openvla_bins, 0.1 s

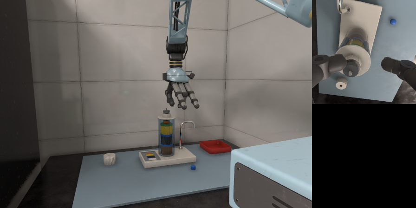R 94 7 960, 2 99 13, 39 11 -91, 52, tips 0 -39 161, 30 125 157, 0 37 163, -30 125 157. Camera 415, -1 -99 -13

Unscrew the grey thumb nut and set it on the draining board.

120 127 129 128 131 127 88 128 128 128 128 128 128 128 128 128 128 128 128
